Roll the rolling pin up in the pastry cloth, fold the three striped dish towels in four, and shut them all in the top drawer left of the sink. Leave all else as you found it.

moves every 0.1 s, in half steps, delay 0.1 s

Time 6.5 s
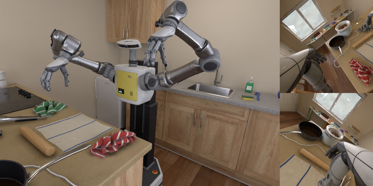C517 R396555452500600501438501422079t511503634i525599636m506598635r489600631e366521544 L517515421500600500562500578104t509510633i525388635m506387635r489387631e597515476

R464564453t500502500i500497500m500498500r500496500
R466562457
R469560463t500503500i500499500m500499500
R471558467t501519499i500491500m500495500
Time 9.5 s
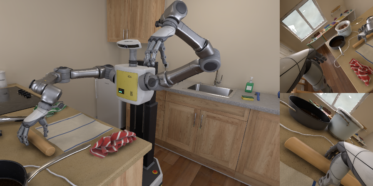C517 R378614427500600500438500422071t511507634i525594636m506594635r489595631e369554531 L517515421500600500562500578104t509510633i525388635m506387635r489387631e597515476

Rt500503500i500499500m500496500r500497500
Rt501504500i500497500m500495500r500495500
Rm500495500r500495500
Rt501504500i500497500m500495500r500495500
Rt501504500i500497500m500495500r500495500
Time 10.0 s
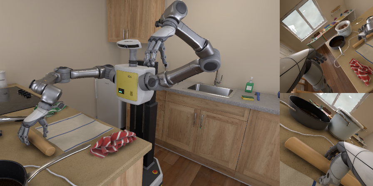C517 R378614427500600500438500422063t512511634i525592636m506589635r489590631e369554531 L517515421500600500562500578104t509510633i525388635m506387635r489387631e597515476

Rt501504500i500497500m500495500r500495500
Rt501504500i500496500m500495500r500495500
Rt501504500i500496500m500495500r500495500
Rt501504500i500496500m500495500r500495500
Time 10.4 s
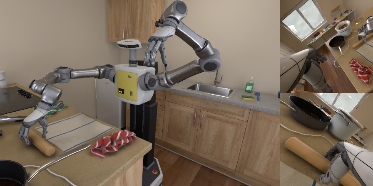C517 R378614427500600500438500422053t513516634i525587636m506582635r489584631e369554531 L517515421500600500562500578104t509510633i525388635m506387635r489387631e597515476

Rt501504500i500495500m500495500r500495500
Rt501504500i500494500m500495500r500495500
Rt500499500i500494500m500495500r500495500
Ri500493500m500499500r500495500
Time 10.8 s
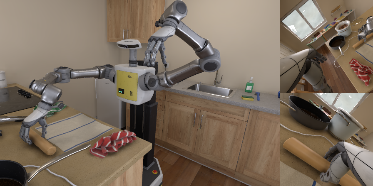C517 R378614427500600500438500422042t514520634i525581636m506577636r489577631e369554531 L517515421500600500562500578104t509510633i525388635m506387635r489387631e597515476

Ri500493500m500501500r500498500
Ri500493500r500501500
Ri500493500
Rt500503500i500497499m500499499r500499500
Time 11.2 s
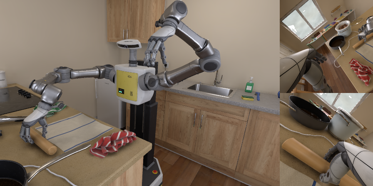C517 R378614427500600500438500422042t513517634i525573636m506577636r489575631e369554531 L517515421500600500562500578104t509510633i525388635m506387635r489387631e597515476

Rt501515498i499494498m500495499
Rt502526495i499489496m500493498r500497499
Rt503532492i498484495m500492498r500496499
Rt502529493i498482495
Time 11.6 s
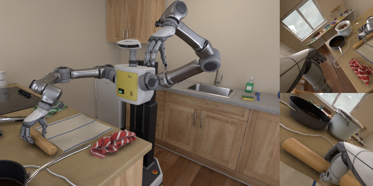C517 R378614427500600500438500422036t514521634i525572636m506574635r489574631e369554531 L517515421500600500562500578104t509510633i525388635m506387635r489387631e597515476

Rt502530492i498481494m500492498
Rt502530492r500496499
Rt502530492
Rt502530492
R499490504t502530492
R500478506t502530492
R503468505t502530492
R505468507t502530492
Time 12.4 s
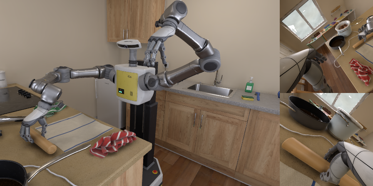C517 R378612427500600500438500422036t514521634i525572636m507573635r489574631e369553531 L517515421500600500562500578104t509510633i525388635m506387635r489387631e597515476

R508470512t502530492e499494502
R513474522t502530492
R525480535t502530492
R536482550500502500500t502530492
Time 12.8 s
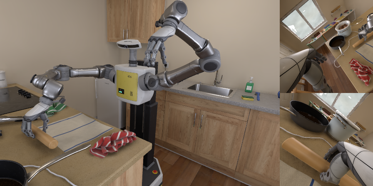C517 R380607429500600500438500421036t514521634i525572636m507573635r489574631e368551533 L517515421500600500562500578104t509510633i525388635m506387635r489387631e597515476

R546484560t502530492
R552484566t502530492
R552488566501502498500t502530492
R548492560t502530492
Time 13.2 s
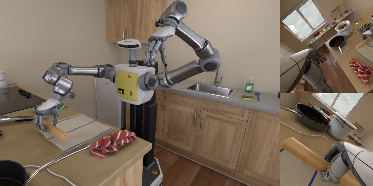C517 R389604440500600499437499422036t514521634i525572636m507573635r489574631e363547538 L517515421500600500562500578104t509510633i525388635m506387635r489387631e597515476

R544496556503502500500t502530492m499492497
R539498552t502530492
R538500548t502530492
R538504548t502530492
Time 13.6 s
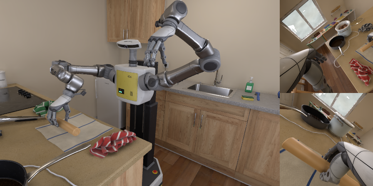C517 R398604452499600499436499423036t514521634i525572636m506573635r489573631e361544541 L517515421500600500562500578104t509510633i525388635m506387635r489387631e597515476

R536508547501500498500t502530492m500492497e496512502
R535510546t502530492e496514502
R533512544t502530492e503504497
R534514543t502530492e505504494
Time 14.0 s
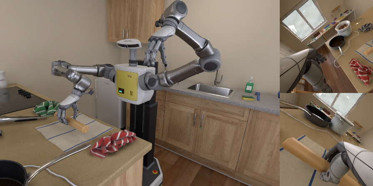C517 R406606461500600499436499423036t514521634i525572636m506573635r489573631e360545543 L517515421500600500562500578104t509510633i525388635m506387635r489387631e597515476

R525510532t501530492
R511504518t501530492
Rt501530492
Rt501530492
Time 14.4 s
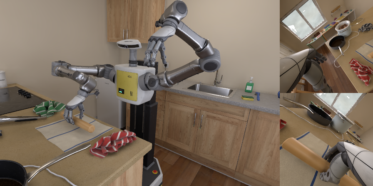C517 R411608468500600500436500423036t514520634i525572636m506573635r489573631e360545542 L517515421500600500562500578104t509510633i525388635m506387635r489387631e596515476

Rt501530492
R500500503500502500500t501530492
R502506504t501530492
R500510503t501530492
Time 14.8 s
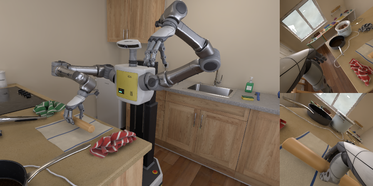C517 R411609468500600500436500423036t514520634i525572636m506573635r489573631e360546542 L517515421500600500562500578104t509510633i525388635m506387635r489387631e597515476

R500512503t501530492
R500512503t501530492
R500510503t501530492
R500506503t501530492
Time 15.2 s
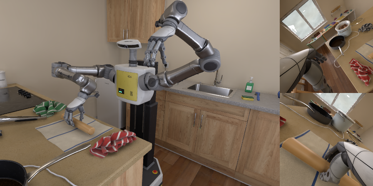C517 R411612468500600500435500424036t514520634i525572636m506573635r489573631e361547542 L517515421500600500562500578104t509510633i525388635m506387635r489387631e597515476

R500502503t501530492
Rt501530492
Rt501530492
Rt501530492
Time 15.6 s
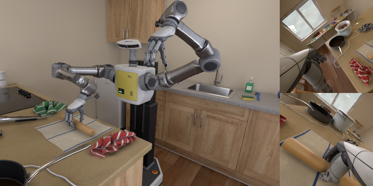C517 R411613468500600500436500424036t514520634i525572636m506573635r489573631e361548541 L517515421500600500562500578104t509510633i525388635m506387635r489387631e597515476

Rt500516497i499490497m500496498r500498500
Rt500501500i500499500m500499500r500499500
Rt500499500i500501500m500501500r500501500
R500498503
Rt500501500i500501500m500501500r500502500
Rt500500499i500501500m500501500r500502500
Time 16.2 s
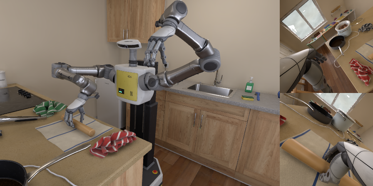C517 R411613468500600500435500424040t513518634i525574636m506574635r489574631e361548541 L517515421500600500562500578104t509510633i525388635m506387635r489387631e597515476

Rt499496500i500505500m500505500r500505500
Rt499494499i500511499m500509500r500509500
Rt499493500i500513499m500511500r500511500
Rt499496500m500509500r500509500
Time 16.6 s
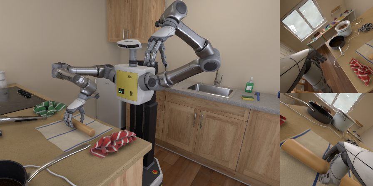C517 R411613467500600500435500424052t513513634i525582635m506582635r489582631e361548541 L517515421500600500562500578104t509510633i525388635m506387635r489387631e596515476

Rt500500501
Rt500502500
hold
hold
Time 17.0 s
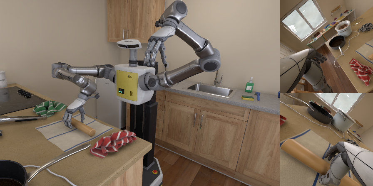C517 R411613468500600500435500424060t512512634i525588635m506588635r489589631e361548541 L517515421500600500562500578104t509510633i525388635m506387635r489387631e596515476

R499480504t500501500
R500462506
R502456507
R502458507
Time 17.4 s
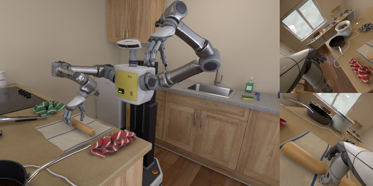C517 R412608468500600500435500424059t512513634i525588635m506588635r489589631e360546542 L517515421500600500562500578104t509510633i525388635m506387635r489387631e596515476

R500456506
R499460504
R500474503
R500490503
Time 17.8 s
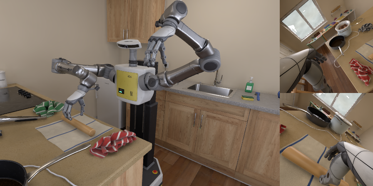C517 R412600468500600500436500424059t513513634i525588635m506588635r489589631e361541543 L517515421500600500562500578104t509510633i525388635m506387635r489387631e596515476

hold
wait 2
B499500500
B491501500
B476501501
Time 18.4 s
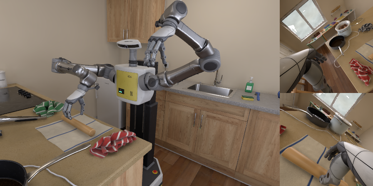C517 R412600468500600500435500424059t513513634i525588635m506588635r489589631e361540543 L517515421500600500562500578104t509510633i525388635m506387635r489387631e597515476

B461501502
B451502502
B449502502
B454502502
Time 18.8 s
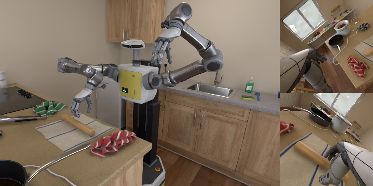C517 R422600479500600500436500423059t513514634i525588635m506589635r489589631e371540554 L527515432500600500562500579104t509510633i525388635m506387635r489387631e607516487

B467501501
B483501500
hold
hold
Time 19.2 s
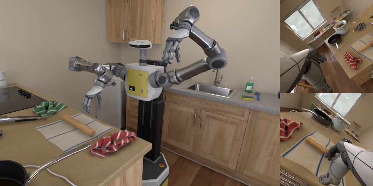C517 R432599491500600500436500423059t513514634i525588635m506589635r489589631e380540564 L538515445500600500561500579104t509510633i525388635m506387635r489387631e616514499

hold
hold
R505492510
hold
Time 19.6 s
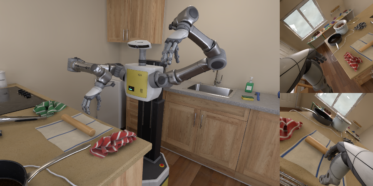C517 R432600490500600500436500423059t513514634i525588635m506589635r489589631e380540564 L537515443500600500561500579104t509510633i525388635m506387635r489387631e616515499

hold
hold
hold
R470504522499498502500t500501500i500499500m500499500r500499500
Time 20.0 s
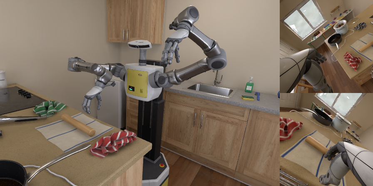C517 R432600490500600500436500423059t513514634i525588635m506589635r489589631e380540564 L537515443500600500561500579104t509510633i525388635m506387635r489387631e616515499

R441512541t501504500i500495500m500496500r500495500
R430518548496498502500t501505500m500495500
R436518543496498502500i500495500m500495500r500495500
R447520534499496502500t501504500i500495500m500495500r500495500
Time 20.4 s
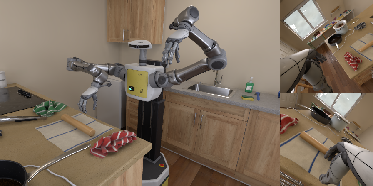C517 R422602496499600499437498422052t513517634i525584635m506585635r489585631e373541574 L537515444500600500561500579104t509510633i525388635m506387635r489387631e616515499

R455522527499496502500t501504500m500495500r500495500
R462522523i500497500r500497500
R466524521t500504500m500499500
R472526518t501515497i499492499m500496499
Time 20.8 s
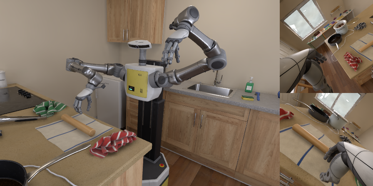C517 R412607502498600497439497421042t514521634i525579635m506579635r489579631e367544585 L537515443500600500561500579104t509510633i525388635m506387635r489387631e616515499

R477526514t500501500i500499500m500499500
R488516508m500501501
Ri500504501m500502501
R500500503m500501500
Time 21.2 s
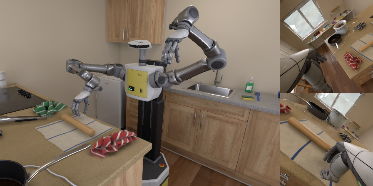C517 R407612505498600497439497421036t515526634i525577635m506578635r489579631e366546590 L537515443500600500561500579104t509510633i525388635m506387635r489387631e616515499

hold
hold
hold
hold
L503504500500498500500
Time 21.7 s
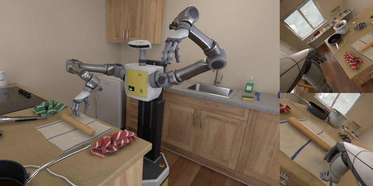C517 R407613505498600497439497421040t514523634i525579636m506579635r489579631e365546590 L537515443500600500561500579104t509510633i525388635m506387635r489387631e616515499

L505514494502494501500
L505526488505492504500
L504536483506488505500e505518491
L504548477507486504500e506524490
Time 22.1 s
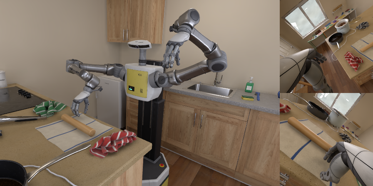C517 R407613505498600497439497421040t514523634i525579636m506579635r489579631e366546590 L538519441498600503558499582104t509510633i525388635m506387635r489387631e617518497

L500560476507484504500
L491570474507484504500e502542473
L478580473509484505500e498546466
L463588476509486505500e488550458
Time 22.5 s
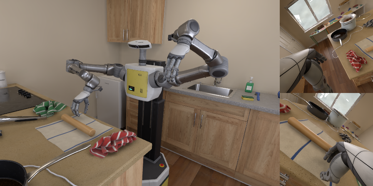C517 R407612505498600497439497421040t514523634i525579636m506579635r489579631e365546590 L536533435494599508548496588104t509510633i525388635m506387635r489387631e618526493

L446596477510488504500e478558449
L427596484507492504500e463560439
L403594496504496501500e447560430
L386588510502500501500e437556429
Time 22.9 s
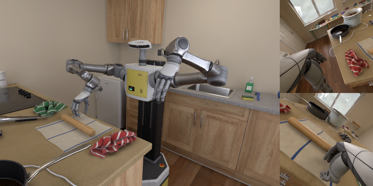C517 R407613504498600497439497421040t514523634i525579636m506579635r489579631e366546590 L523554430491598515541490591104t509510633i525388635m506387635r489387631e614537482

L373578525497504500500e423544430
L364570541496508499500e416530435
L362560555493510499500e406518440
L369550566490512499500e403508448
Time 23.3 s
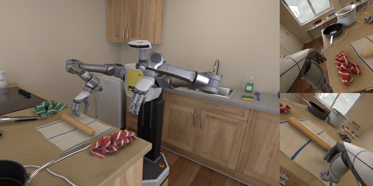C517 R407613505498600497439497421040t514523634i525579636m506579635r489579631e365546590 L496571436493599514544490589104t509510633i525388635m506387635r489387631e598546468

L382542572489514498500e405496457
L395534576489516498500e408488466
L408528576487516500500e412484474
L423522571487514500500e422482480
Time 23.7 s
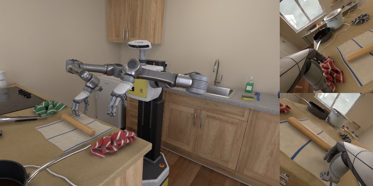C517 R407613505498600497439497421040t514523634i525579636m506579635r489579631e366546590 L472580451497600507553496585104t509510633i525388635m506387635r489387631e578545459

L439518564490512499500e432482487
L454514553492512501500e443482493
L468512541492508501500e460484494
L481506528494506500500e470490498
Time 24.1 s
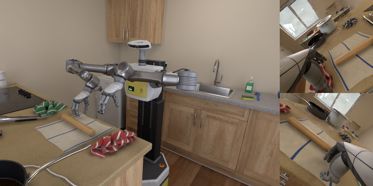C517 R407613505498600497439497421040t514523634i525579636m506579635r489579631e366546590 L459584463498600499560502580104t509510633i525388635m506387635r489387631e563541456

L491502516e486498498
Le496502499
hold
hold
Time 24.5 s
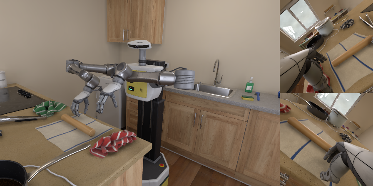C517 R407613505498600497439497421040t514523634i525579636m506579635r489579631e366546590 L457585465498600497561503579104t509510633i525388635m506387635r489387631e559539456

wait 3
L502498504
L502496504
hold
hold
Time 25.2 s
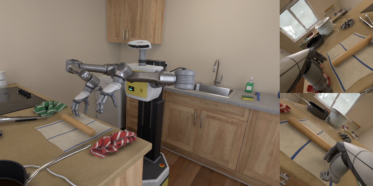C517 R407613505498600497439497421040t514523634i525579636m506579635r489579631e366546590 L458585465498600498561503579104t509510633i525388635m506387635r489387631e559539456

L492516509t500499500i500501500m500501500r500501500
L481534516t501496501i500504501m500504500r500504500
L477542517t501493500i500507500m500508500r500508500
L478540516t501491500i500509500m500510500r500510500
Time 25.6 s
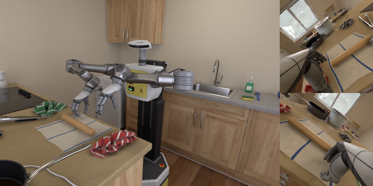C517 R407613505498600497439497421040t514523634i525579636m506579635r489579631e366546590 L456589467498600498561503579103t509508633i525390635m506389635r489388631e556541455

L481538516t502490500i500510500m500510500r500510500
L484536515t502490500i500510500m500510500r500510500
L487534512t502490500i500510500m500510500r500510500
L488532511t502490500i500510500m500511500r500510500
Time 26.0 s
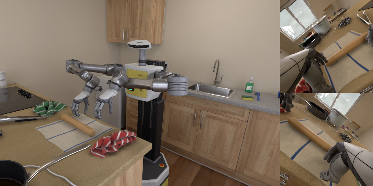C517 R407613505498600497439497421040t514523634i525579636m506579635r489579631e366546590 L451597470498600498561503579077t511496634i525403636m506402635r489402631e550547454

L492530509498500499500t502490500i500510500m500511500r500511500e484516497
L492528509t502489500i500510500m500511500r500511500
L493526508t500498500i500502500m500501500r500506500
L495526506t501485498i499509499m500504499r500505500
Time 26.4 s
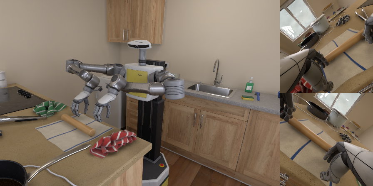C517 R407613505498600497439497421040t514523634i525579636m506579635r489579631e366546590 L449604471498600497561503579051t513483634i525416636m506416635r489416631e546551454

L495524506t500501500i500503500m500503500r500502500
L496524505t500499500i500503500m500505500r500502500
L497522503t500497500i500503500m500501500r500501500
L499518504t502479496i499511498m500504499
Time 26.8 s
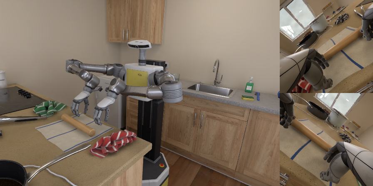C517 R407613505498600497439497421040t514523634i525579636m506579635r489579631e365546590 L448610472499600497561503579042t514479634i524421635m506420635r489420631e544555453

L500510503t500500501i501500500m500501500
Li501496501
Li501494501
hold
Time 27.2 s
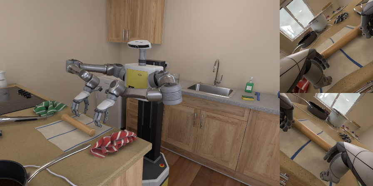C517 R407613505498600497439497421040t514523634i525579636m506579635r489579631e365546590 L447613472498600497561503579034t515473634i525423635m506422635r489420631e544558453

L500500503
R500506500 L502506501
R500512500 L500512500
R500514500 L498512499
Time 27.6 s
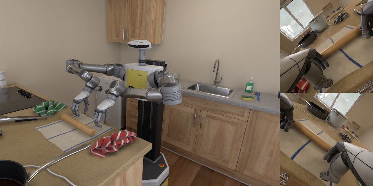C517 R407613505498600497439497421040t514523634i525579636m506579635r489579631e366547590 L447613472498600497561503579039t514477634i525422635m506422635r489420631e544558453

R500510500 L500510500
R500508500 L502510501
R502506501 L502508501
R502506501 L502506501
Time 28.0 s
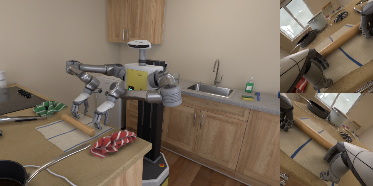C517 R407616504498600497439497421040t514523634i525579636m506579635r489579631e365548589 L447616472498600497561503579039t514477634i525422635m506422635r489421631e544560453

R502504501 L502504501
hold
Rt500499500
Lt500501500
hold
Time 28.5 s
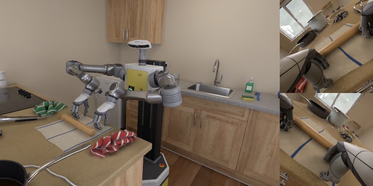C517 R407617504498600497439497421039t514523634i525579636m506579635r489579631e365549589 L447616472499600497561503579039t514477634i525422635m506422635r489421631e544560453

Rt500501501i500498500m500498500r500498500 Lt501497500i500502500m500501500r500502500
R500502500t501504501i500494500m500495500r500495500 L500504500t501495500i500505500m500504500r500505500
R498502499m500495500r500495500 L497504497i500505500r500505500
R497504497t501506500i500494500m500495500r500495500 L497504495t501495500i500505500m500504500r500505500
R497504495t501506500i500494500m500495500r500495500 L497504495t501495500i500505500m500504500r500505500
